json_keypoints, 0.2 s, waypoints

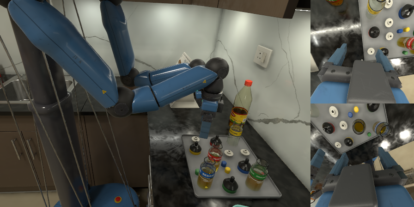R 531 25 205, 0 0 -100, 0 -100 0, 94. L 537 244 148, 32 0 -95, 1 -100 0, 91. Base. Camera 487 -590 616, -21 85 -48, 96 26 5
{"right": {"points": [531.5, 25.4, 324.9, 531.5, 82.3, 204.8, 531.5, -31.7, 204.9]}, "left": {"points": [498.5, 243.5, 261.4, 537.2, 188.6, 147.6, 536.0, 299.6, 147.7]}, "base": [0.0, 0.0, 0.000]}

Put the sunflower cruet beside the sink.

{"right": {"points": [531.2, 25.1, 325.2, 531.2, 82.1, 205.2, 531.2, -31.9, 205.3]}, "left": {"points": [584.8, 231.1, 267.9, 632.3, 176.3, 157.3, 631.1, 287.3, 157.5]}}
